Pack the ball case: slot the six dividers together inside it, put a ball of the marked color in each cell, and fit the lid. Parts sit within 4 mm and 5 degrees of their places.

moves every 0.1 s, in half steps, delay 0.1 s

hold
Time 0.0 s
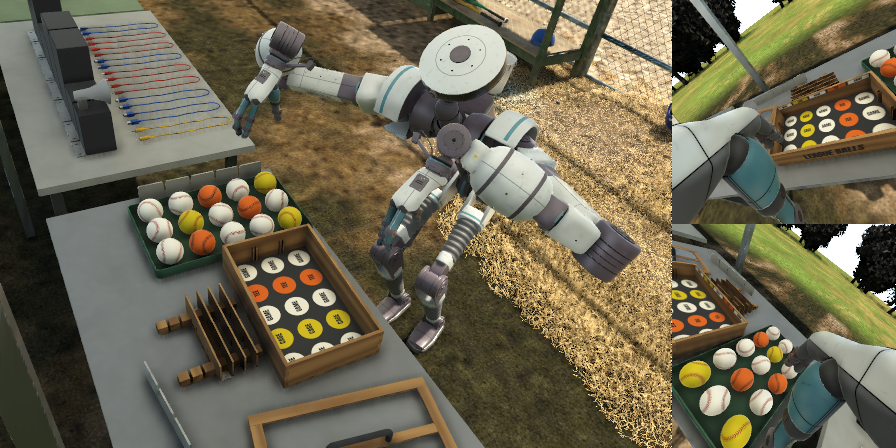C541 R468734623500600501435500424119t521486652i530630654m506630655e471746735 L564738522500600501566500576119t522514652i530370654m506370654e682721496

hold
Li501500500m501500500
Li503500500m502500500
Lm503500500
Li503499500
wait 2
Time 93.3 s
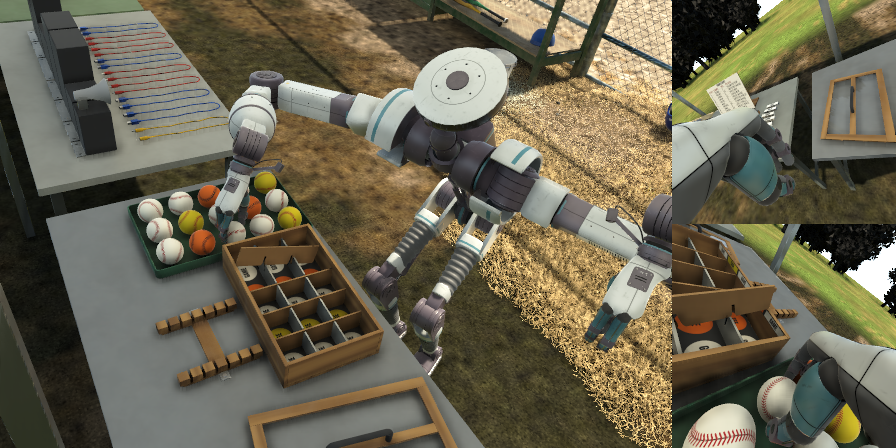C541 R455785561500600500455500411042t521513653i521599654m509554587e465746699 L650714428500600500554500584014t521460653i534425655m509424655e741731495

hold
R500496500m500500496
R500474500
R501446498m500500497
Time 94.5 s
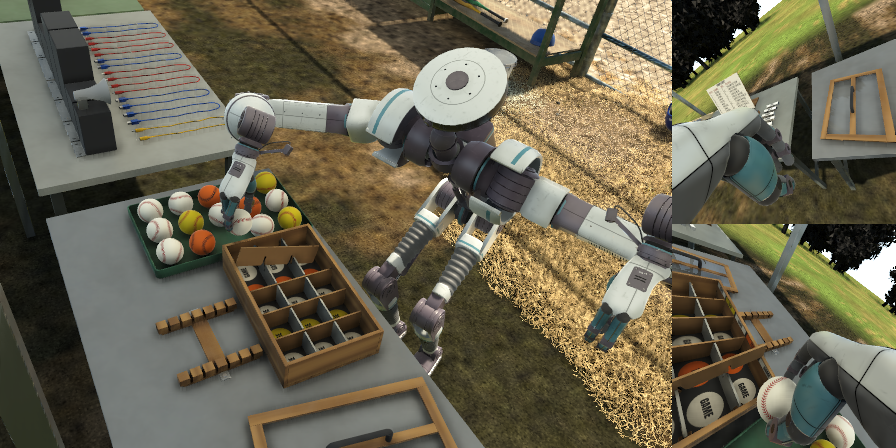C541 R463761540501600500455500411043t521513653i521599654m509556579e453755664 L650714428501600500554500584014t521460653i534425655m509424655e741731494

R522526448
R513536471
R504524488
R501508498
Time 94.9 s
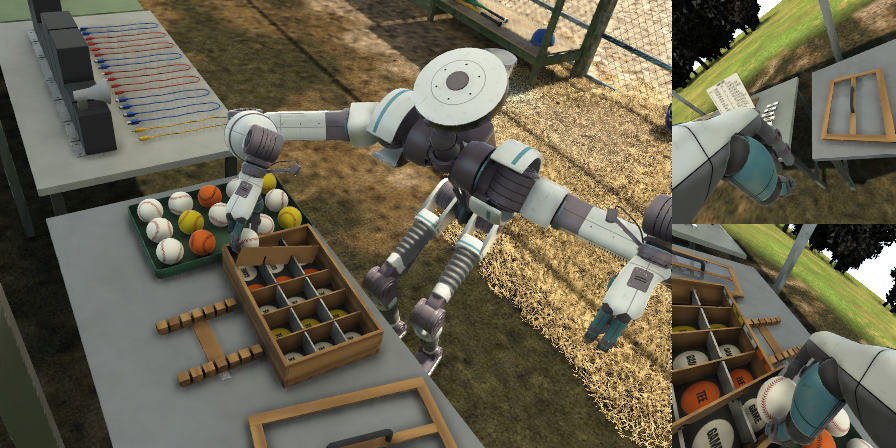C541 R467767530500600500455500411043t521513653i521599654m509556579e452759656 L650714428500600500554500584014t521460653i534425655m509424655e741731494

hold
hold
R499510497
R499522497
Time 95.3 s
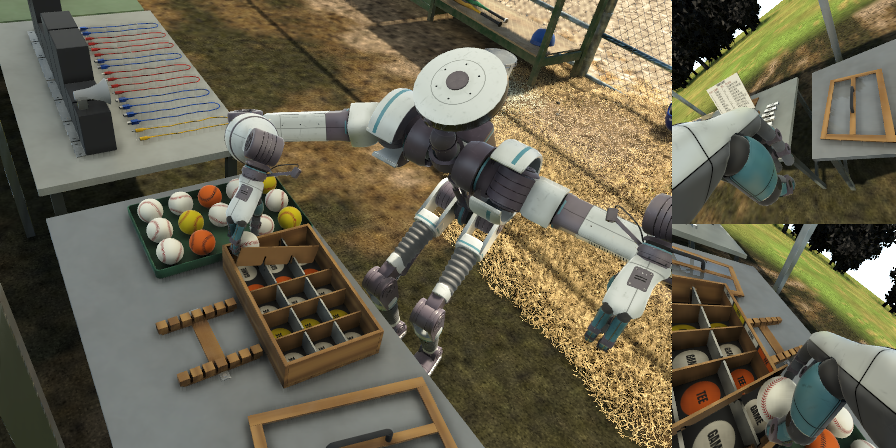C541 R467767530500600500455500411043t521513653i521599654m509556579e453759657 L650714428500600500554500584014t521460653i534425655m509424655e741731494

R499526497
R498522499
R500512500
hold
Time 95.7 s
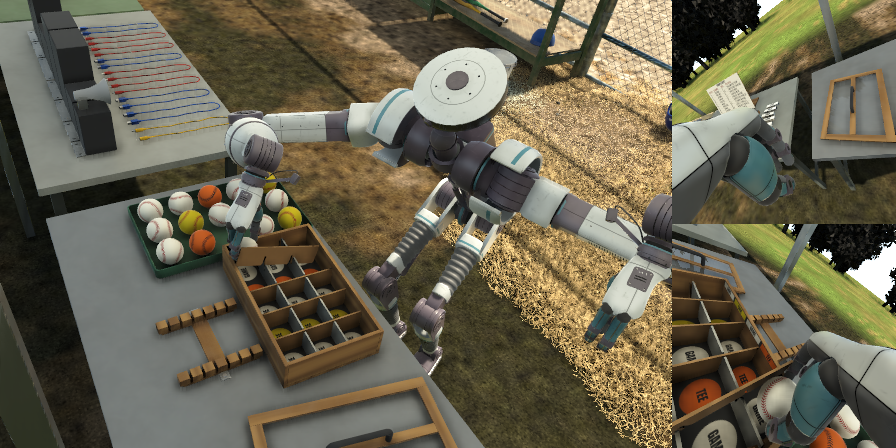C541 R467772530500600500455500411043t521513653i521599654m509556579e453761658 L650714428500600500554500584014t521460653i534425655m509424655e741731494

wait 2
R500500500t500509499i501491499
Rt500503500i500497500
Rt500499500i500501500
R499498502
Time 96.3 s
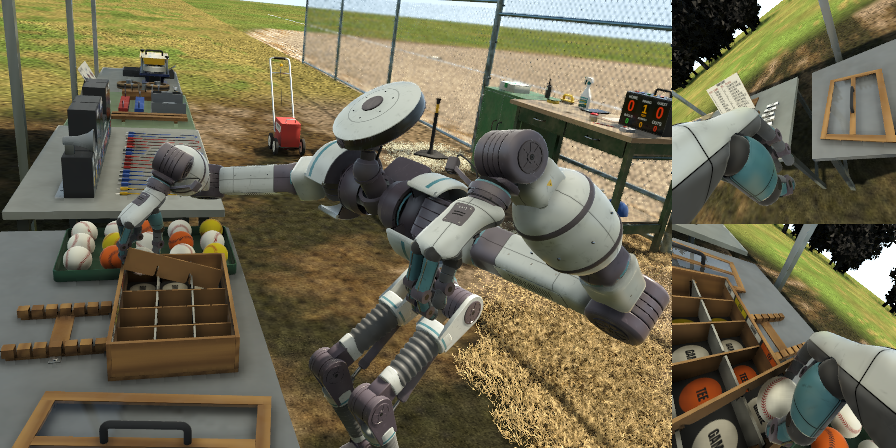C521 R391660590500600500436500423044t521513653i521600654m509556579e406648718 L547602450500600500571500570014t521460653i534425655m509424655e650619495

Rt500499500i500501500
Rt500496500i500505500m500499506
Ri500506500m500498509
Rt500498500m500498509
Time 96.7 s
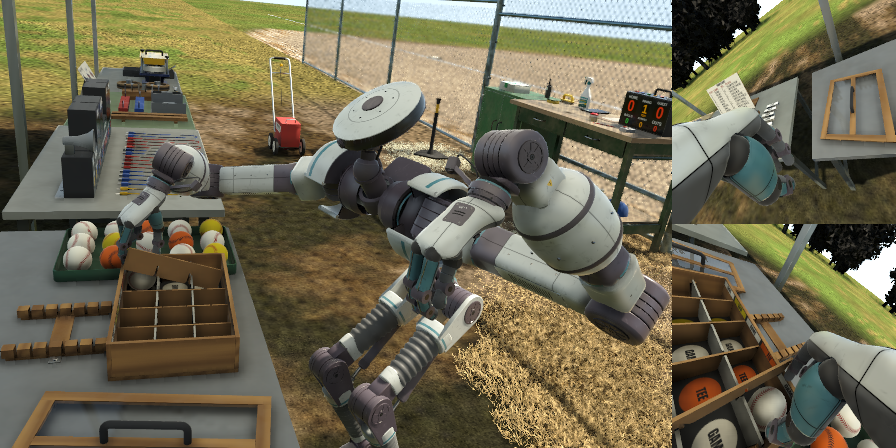C521 R391660590500600500436500423048t521510653i521603655m509555582e406648718 L547602450500600500571500570014t521460653i534425655m509424655e650619495

Rm500500507
Rm500501505
Rm500501504
hold
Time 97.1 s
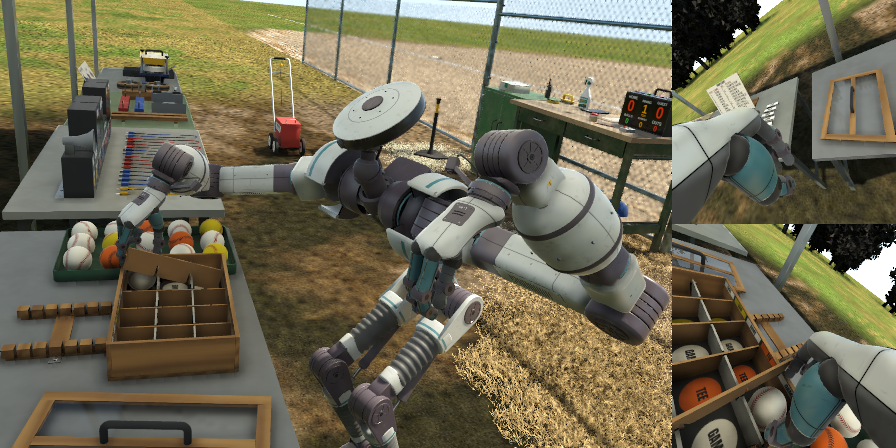C521 R391660590500600500436500423050t521509653i521606654m509554591e406648718 L547602450500600500571500570014t521460653i534425655m509424655e650619495

R500496500
R493476502
R482458508
R454464519500506500500
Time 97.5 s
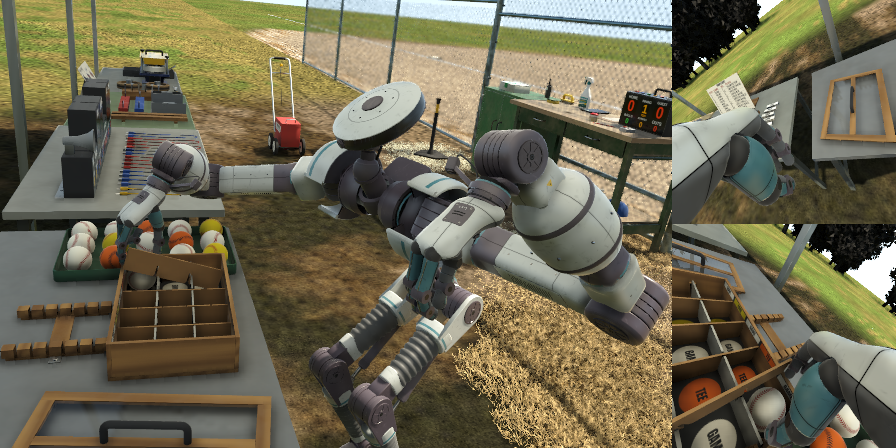C521 R390656591500600500436500423050t521509653i521606654m509554593e405646718 L547602450500600500571500570014t521460653i534425655m509424655e650619495

R426480531500510500500
R412492537500510500500
R410498539500510500500
R412502537500510500500
